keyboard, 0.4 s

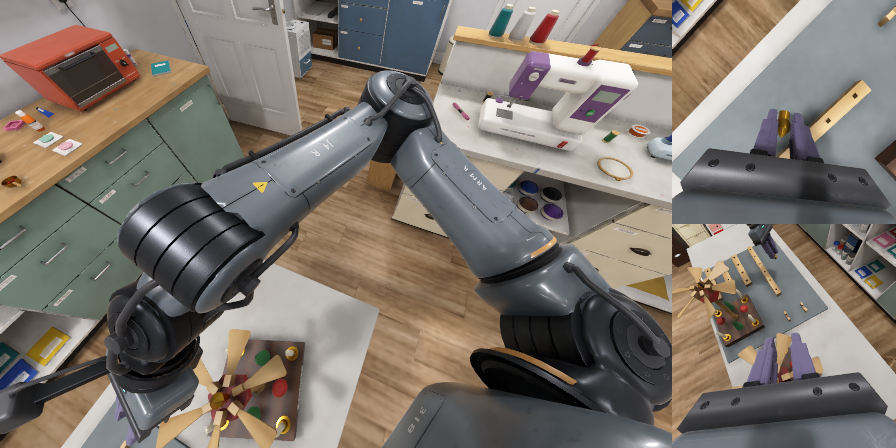R -251 364 -64, -48 72 -50, -72 -1 69, 23. L -600 611 -450, -15 93 33, 97 8 23, 21. Base. Camera 719, 0 86 51, 100 0 0

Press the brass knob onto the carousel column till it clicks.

L> x21 B -89 -35 0.0
